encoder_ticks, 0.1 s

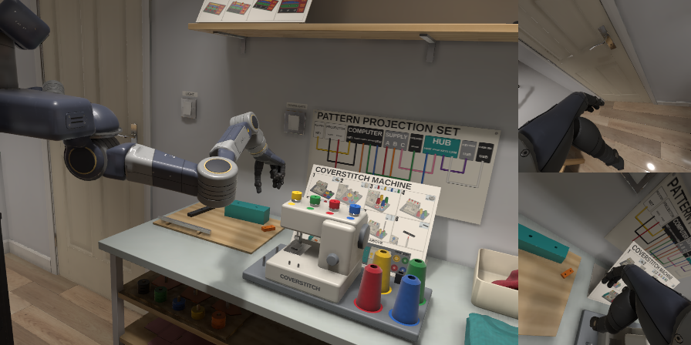R joints 75 85 -72 84 60 -77 28, 524 -502 214, -3 -9 -100, 91 -41 1, 66, tips 15 6 124, 23 88 125, 6 88 125, -10 40 66, -22 39 59. L joints 57 95 -71 109 -116 99 -104, 488 270 251, 0 0 -100, -86 -50 0, 96, tips 15 12 123, 21 -106 124, 4 -106 125, -13 -107 122, -28 -104 102. Torso joints 539. Base. Camera -634 -875 579, 91 32 -25, 35 -94 6
2906,3016,1233,3005,2730,1173,2370,66,15,6,124,23,88,125,6,88,125,-10,40,66,-22,39,59,2701,3131,1238,3288,727,3176,862,96,15,12,123,21,-106,124,4,-106,125,-13,-107,122,-28,-104,102,539,0,0,2048

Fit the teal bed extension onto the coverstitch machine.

2825,3008,1204,2983,2691,1192,2388,67,15,6,124,23,88,125,6,88,125,-10,40,66,-21,39,59,2701,3130,1237,3288,726,3175,863,96,15,12,123,21,-106,124,4,-106,125,-13,-107,122,-28,-104,102,540,0,0,2048
